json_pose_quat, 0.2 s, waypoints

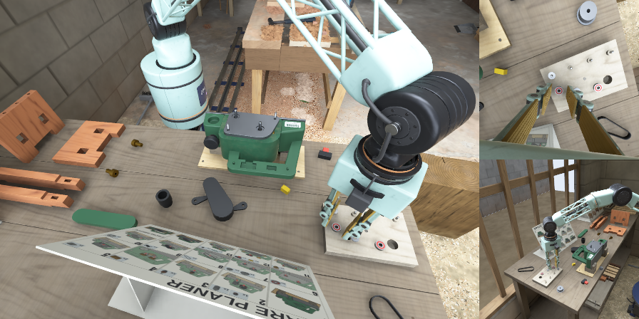R 715 -754 49, 0 0 -100, 87 -50 0, 40. Camera 535 -1018 582, -13 62 -77, 99 16 -4
{"arm": {"position": [0.715, -0.754, 0.049], "rotation": [0.000, 0.865, 0.501, 0.001], "gripper": 0.040}}

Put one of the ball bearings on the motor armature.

{"arm": {"position": [0.715, -0.755, 0.049], "gripper": 0.000}}
